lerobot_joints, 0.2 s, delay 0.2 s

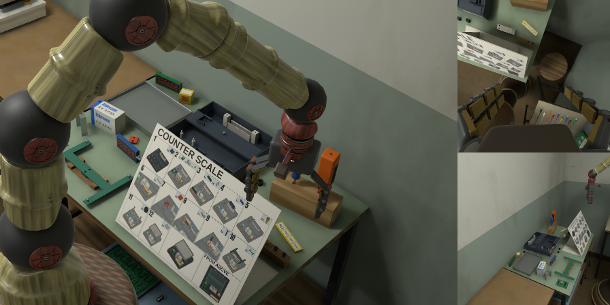R joints 43 4 28 99 0 48 -43, 403 -348 356, 0 0 -100, 0 -100 0, 132. Torso joints 409. Base. Camera -594 -521 1367, 72 22 -66, 36 -93 8
{"j1.pos": 42.7, "j2.pos": 4.2, "j3.pos": 28.2, "j4.pos": 99.4, "j5.pos": 0.0, "j6.pos": 48.1, "j7.pos": -42.7, "grip.pos": 100, "t1.pos": 409.4, "forward.pos": 0.0, "left.pos": 0.0, "turn_left.pos": 0.0}

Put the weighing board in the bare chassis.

{"j1.pos": 42.5, "j2.pos": 4.2, "j3.pos": 28.2, "j4.pos": 99.5, "j5.pos": -0.1, "j6.pos": 48.1, "j7.pos": -42.4, "grip.pos": 100, "t1.pos": 409.4, "forward.pos": 44.0, "left.pos": 45.4, "turn_left.pos": -0.1}
